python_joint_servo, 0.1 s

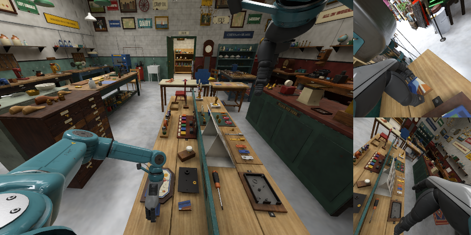R joints 118 -7 -60 59 62 -110 58, 484 46 588, 0 0 -100, 100 0 0, 96, tips 15 -12 123, 21 106 124, 4 106 125. L joints 65 59 -97 97 108 -76 -117, 293 292 61, 0 0 -100, 84 55 0, 46, tips 15 -12 125, 21 -74 126, 4 -73 126. Torso joints 438. Base. Camera 108 50 663, 74 48 -47, 55 -84 0
right.servo_j([2.061, -0.118, -1.039, 1.029, 1.088, -1.919, 1.006])
right.gripper.move(0.096)
right.move_thumb(0.015, -0.012, 0.123)
right.move_index(0.021, 0.106, 0.124)
right.move_middle(0.004, 0.106, 0.125)
left.servo_j([1.143, 1.026, -1.692, 1.692, 1.881, -1.322, -2.039])
left.gripper.move(0.046)
left.move_thumb(0.015, -0.012, 0.125)
left.move_index(0.021, -0.074, 0.126)
left.move_middle(0.004, -0.073, 0.126)
torso.move(0.438)
base.move(0.000, 0.000, 0.000)

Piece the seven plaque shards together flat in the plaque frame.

right.servo_j([2.060, -0.117, -1.039, 1.032, 1.088, -1.920, 1.008])
left.servo_j([1.112, 1.094, -1.652, 1.638, 1.970, -1.211, -1.931])
left.gripper.move(0.031)
left.move_thumb(0.016, -0.026, 0.124)
left.move_index(0.021, -0.065, 0.124)
left.move_middle(0.004, -0.067, 0.124)
